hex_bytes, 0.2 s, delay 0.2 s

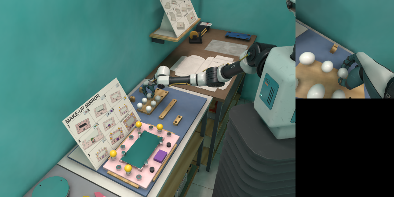R -21 962 1328, 0 100 0, -77 0 64, 32, tips 15 22 125, 24 68 125, 7 69 126, -10 40 66, -22 39 60. Base. Camera 1024, -2 60 80, 100 3 0

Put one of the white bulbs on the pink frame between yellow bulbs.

800800800800800800DA680B8307F28017D37F87F47E57F980080080080280D7F0800800800
